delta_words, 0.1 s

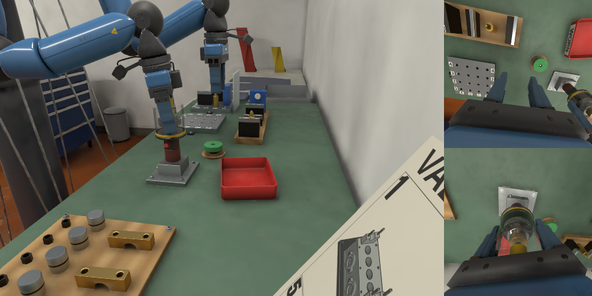R -125 201 655, 15 99 2, -11 0 99, 72. L -15 159 858, 0 100 0, -22 0 -98, 46. Camera 340, -1 38 92, 100 2 0

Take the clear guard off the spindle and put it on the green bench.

R up 3 tipaway 0 close 13 L right 0
